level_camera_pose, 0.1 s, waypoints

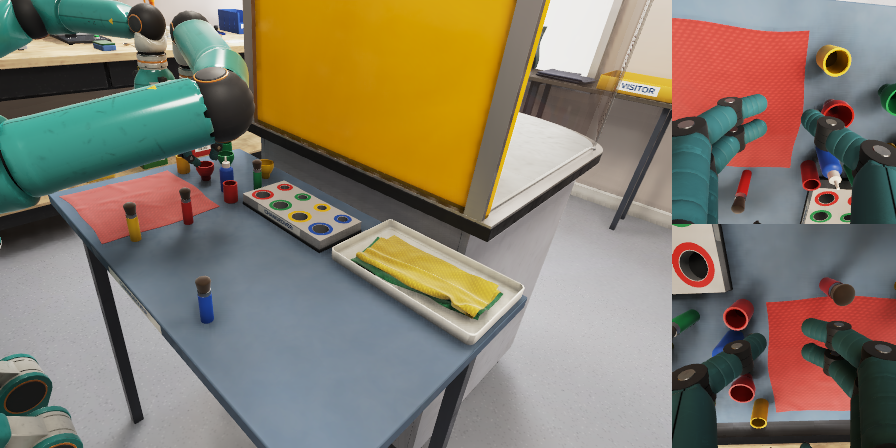R -252 342 836, 0 100 -1, -70 0 -72, 28, tips 0 -23 146, 12 22 146, -12 22 147. L -380 345 963, 0 100 0, 69 0 73, 27, tips 0 23 145, 12 -22 146, -12 -22 147. Base. Camera 470, 3 50 86, 100 -7 0
R437585459500600499430500428028t500500500i500500500m500500500 L405586491500600500569500573027t500500500i500500500m500500500 B500500500

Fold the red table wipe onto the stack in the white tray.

R430586456501600500431500428028t500501500i500499500m500499500 L399587488500600500569500573027m500501500
